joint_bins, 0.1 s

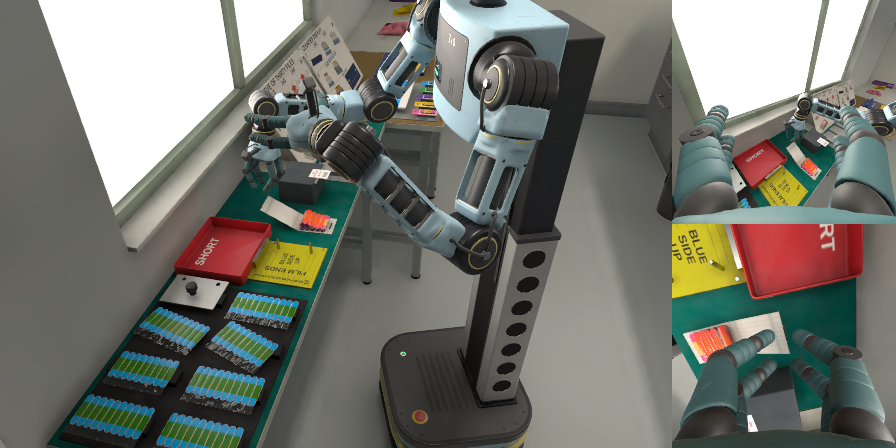R joints 25 11 -14 80 19 -94 44, 535 -210 922, 11 7 -99, 85 -53 6, 17, tips 19 -17 131, 19 16 131, -19 16 131, -19 -16 131. L joints 12 14 17 127 -93 85 -122, 452 146 1280, 42 -90 -12, -90 -43 7, 112, tips 19 66 131, 19 -66 131, -19 -66 131, -19 66 131. Torso joints 851. Base. Camera 444 999 1675, -7 -80 -60, -99 11 -3

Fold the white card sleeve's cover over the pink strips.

136 126 124 113 129 129 118 39 128 128 128 128 128 128 128 128 128 128 128 128 128 128 128 128 128 128 128 255 128 128 128 128 128 128 128 128 128 128 128 128 128 128 128 128
